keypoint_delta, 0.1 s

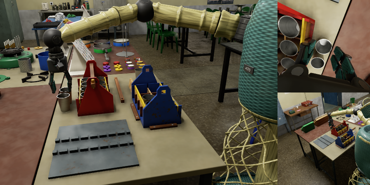R -371 417 1003, 0 100 1, -98 0 -19, 59. Base. Camera 1337, -1 41 91, 100 1 0

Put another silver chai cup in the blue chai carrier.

R500502500500501499500500499 B500500500
